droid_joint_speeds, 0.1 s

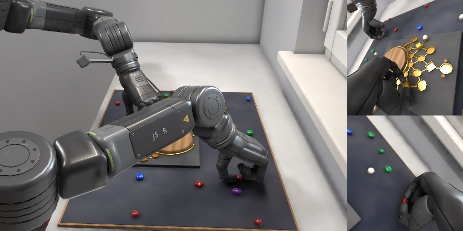R joints 84 26 -78 74 57 -59 32, 668 -93 6, 0 -1 -100, 94 34 -1, 3, tips 17 34 107, 18 60 108, 7 44 74, -10 41 66, -21 39 60. L joints 72 48 -71 124 58 -65 27, 443 90 19, 0 0 -100, -69 73 0, 3, tips 18 -34 106, 18 -58 108, 7 -45 62, -10 -42 56, -22 -42 51. Torso joints 184. Base. Camera 556 -702 491, -3 88 -48, 100 4 1

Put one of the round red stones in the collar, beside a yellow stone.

[0.00, 0.00, 0.00, 0.00, 0.00, 0.00, 0.00, 1.00, 0.000, 0.000, 0.000, 0.003, -0.029, 0.011, 0.000, 0.000, 0.000, 0.000, 0.000, 0.000, 0.000, 0.000, 0.000, 0.00, 0.00, 0.00, 0.00, 0.00, 0.00, 0.00, 0.95, 0.000, 0.010, 0.001, 0.000, 0.000, 0.000, 0.000, 0.000, 0.000, 0.000, 0.000, 0.000, 0.000, 0.000, 0.000, 0.000, 0.000, 0.000, 0.00]
